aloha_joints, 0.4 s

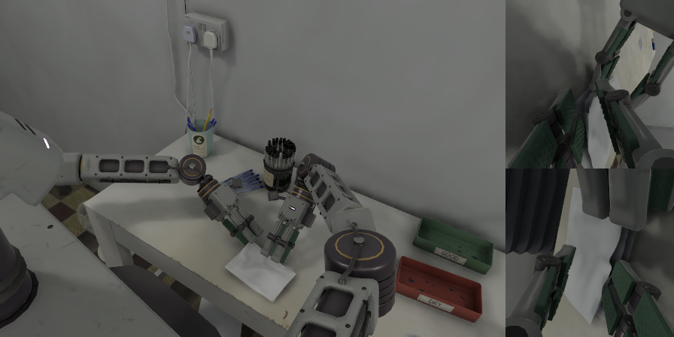R joints 83 0 -108 43 -52 110 -49, 521 4 40, -74 -5 -67, 67 4 -75, 42. L joints 42 57 -60 105 -64 48 -157, 522 89 41, 5 -86 -51, 4 -51 86, 25. Torso joints 312. Camera 30 -288 770, 61 47 -63, 63 -77 4
[0.725, 0.987, -1.046, 1.834, -1.121, 0.844, -2.743, 0.22, 1.447, -0.003, -1.882, 0.758, -0.902, 1.927, -0.859, 0.38, 0.312]

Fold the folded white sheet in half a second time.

[0.724, 0.991, -1.044, 1.840, -1.120, 0.844, -2.741, 0.00, 1.447, -0.004, -1.882, 0.758, -0.902, 1.927, -0.859, 0.38, 0.312]
